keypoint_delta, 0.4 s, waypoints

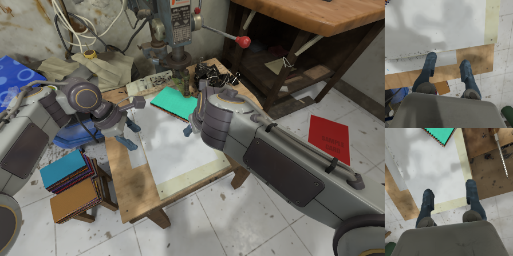R 21 398 284, -13 92 36, 94 0 35, 62. L -169 417 266, 34 94 1, 3 0 -100, 46. Base. Head -3 54. Camera 1126, 0 81 58, 100 0 0

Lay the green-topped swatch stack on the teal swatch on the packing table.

R499500501501500500501500500 L500500501499500500499499500 B551615399
